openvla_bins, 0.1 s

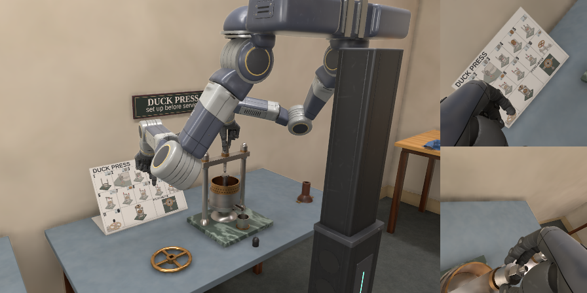R 23 0 1391, -2 96 28, 23 -27 93, 24, tips 15 27 125, 24 66 126, 6 66 126, -10 42 56, -22 42 51. L -243 116 1194, -2 96 28, 35 27 -90, 31, tips 15 -15 124, 15 -78 125, 7 -44 74, -10 -40 66, -21 -40 59. Base. Camera 740, 2 -96 -28

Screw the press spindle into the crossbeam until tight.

128 128 128 128 118 125 72 128 127 128 128 130 128 128 130 128 128 128 128 128 128 128 128 128 128 128 128 128 83 128 128 128 128 128 128 128 128 128 128 128 128 128 128 128 128 128 128
